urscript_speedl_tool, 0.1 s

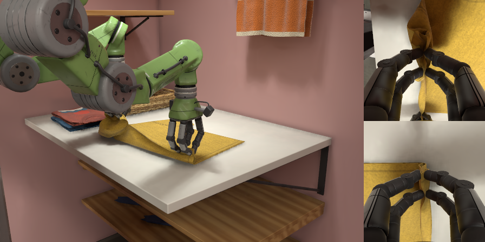R 8 352 960, 0 100 0, -65 0 -76, 0, tips 19 -10 144, 18 7 143, -18 8 144, -18 -8 144. L -208 293 1143, -1 100 -1, 64 1 77, 0, tips 19 7 147, 18 -9 148, -18 -8 147, -18 8 147. Base. Camera 1193, 0 27 96, 100 1 0

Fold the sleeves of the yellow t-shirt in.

speedl(in_tool([-0.004, -0.016, 0.000, 0.00, 0.00, 0.00]), a=5) # right
rq_move(255) # right
set_thumb([0.000, 0.000, 0.000]) # right
set_index([0.000, 0.000, 0.000]) # right
set_middle([0.000, 0.000, 0.000]) # right
set_ring([0.000, 0.000, 0.000]) # right
speedl(in_tool([0.004, 0.053, 0.000, -0.05, 0.00, 0.18]), a=5) # left
rq_move(255) # left
set_thumb([0.000, 0.000, 0.000]) # left
set_index([0.000, 0.000, 0.000]) # left
set_middle([0.000, 0.000, 0.000]) # left
set_ring([0.000, 0.000, 0.000]) # left
set_base([0.000, 0.000, 0.00])
